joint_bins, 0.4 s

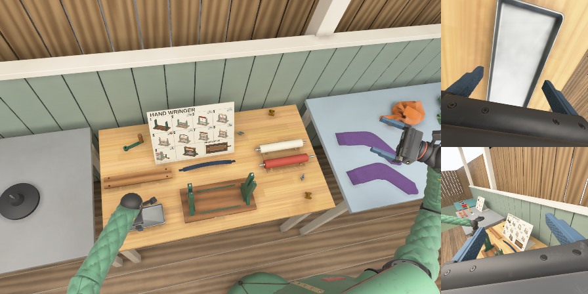R joints 33 55 16 141 -90 62 7, 530 -288 642, 66 75 -7, 75 -65 13, 110. L joints 92 79 -117 108 -98 66 -62, 624 572 45, 0 0 -100, -100 3 0, 110. Torso joints 685. Base. Camera 222 437 1462, 42 -21 -89, -27 -96 10

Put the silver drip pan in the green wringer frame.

128 128 128 128 128 128 128 255 127 124 121 125 125 119 130 254 128 128 128 128
